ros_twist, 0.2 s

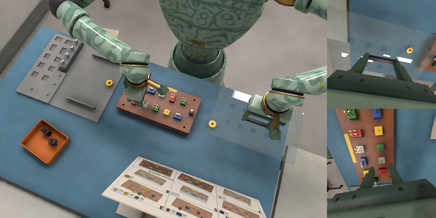R 493 -117 911, 0 0 -100, 100 7 0, 40. L 468 267 937, 0 0 -100, -6 -100 0, 69. Base. Camera 811 73 1671, -37 -13 -92, -31 95 -1

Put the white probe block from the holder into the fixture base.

right_twist: {linear: {x: -0.029, y: -0.098, z: 0.055}, angular: {x: 0.01, y: -0.01, z: 1.73}}
right_gripper: {position: 0.040}
left_twist: {linear: {x: 0.000, y: -0.090, z: 0.000}, angular: {x: 0.00, y: 0.00, z: 0.00}}
left_gripper: {position: 0.059}
cmd_vel: {linear: {x: 0.000, y: 0.000}, angular: {z: 0.00}}
